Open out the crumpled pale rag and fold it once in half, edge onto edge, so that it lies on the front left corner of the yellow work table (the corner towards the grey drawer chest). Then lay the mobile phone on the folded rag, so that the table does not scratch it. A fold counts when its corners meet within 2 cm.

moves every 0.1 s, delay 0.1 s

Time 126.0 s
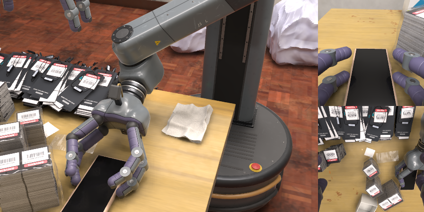C536 R445575427500600500595500468151t522413676i522587676m478587676r478413676e432525533 L474632372470537412405500532037t522531673i522475672m478456675r478546675e581550453

L500501500t500513503i500481505m500501501r500497501
L500502500i500468509
Lr500496501
L500502500r500495500
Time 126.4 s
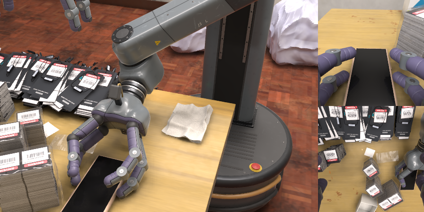C536 R445574427500600500595500468151t522413676i522587676m478587676r478413676e432525533 L474632372470537412405500532063t522542676i522460676m478453677r478547676e581550454

Lm500504499r500494500
L500503500m500505499
Lm500506499r500493499
hold
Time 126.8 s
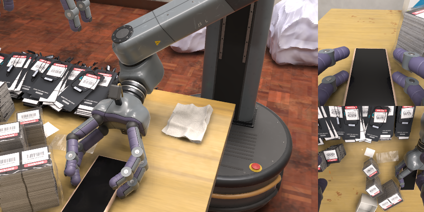C536 R445574427500600500595500468151t522413676i522587676m478587676r478413676e432525533 L474632372470537412405500532068t522544676i522457676m478453676r478546676e581550453

Lm500507499
Lm500508499r500492499
hold
Lm500509499r500491499
hold
L500500500500500500500m500510499r500490499
L500498500
L501494501m500511499r500489499
L504485504501500500500
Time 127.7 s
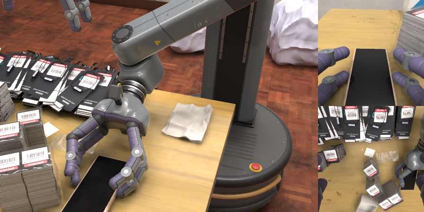C536 R445575426500600500595500468151t522413676i522587676m478587676r478413676e432525533 L474631373470537412405500532068t522544676i522457676m478454676r478546676e581549453

L508477509r500488499
L515473517m500512499
L522474525r500487499
L528481532m500513499
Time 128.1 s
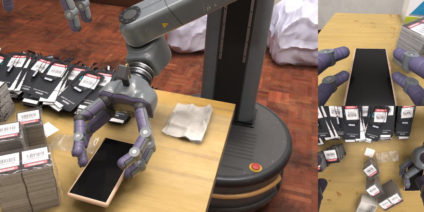C536 R445575426500600500595500468151t522413676i522587676m478587676r478413676e432525533 L480621380470538413406500533068t522544676i522457676m478454676r478546676e590539449

L532490537r500487498
L534497539m500514498
L535499539500500499500r500486498e522484497
L535501540m500515498e520486498
